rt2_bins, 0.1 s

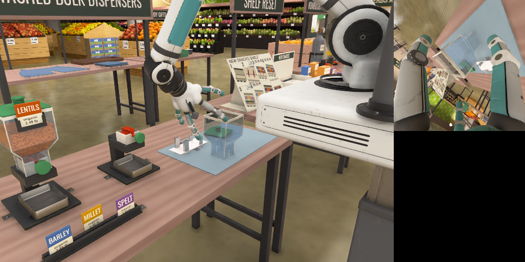R 495 22 193, 3 -74 -67, 100 4 1, 158, tips 0 -90 147, 86 -28 147, 53 73 147, -53 73 147, -86 -28 147. Base. Camera -146 694 480, 66 -66 -36, -71 -71 -1

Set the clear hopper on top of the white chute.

0 128 123 124 127 129 127 0 128 128 128 128 128 128 128 128 128 128 128 128 128 128 128 128 128 128
